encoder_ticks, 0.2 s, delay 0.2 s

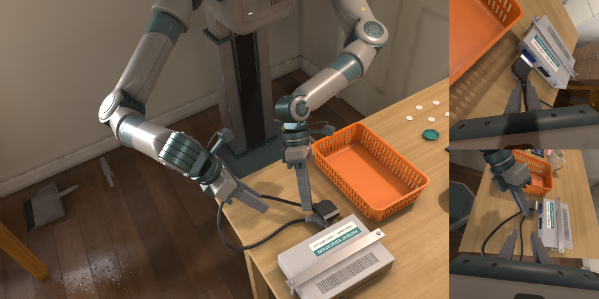R joints 46 55 -30 86 -90 86 -70, 663 -403 142, 23 51 -83, 97 -10 20, 36. L joints 67 -12 -86 68 -146 70 132, 685 -272 46, 55 -24 -80, 56 -61 56, 14. Torso joints 715. Camera 1153 -653 914, -65 25 -72, 49 86 -14
2574,2672,1704,3023,1021,3025,1247,36,2812,1910,1069,2824,389,2846,3551,14,715

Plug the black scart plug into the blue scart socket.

2637,2568,1593,2980,876,3094,1391,30,2813,1911,1070,2826,390,2847,3551,0,714
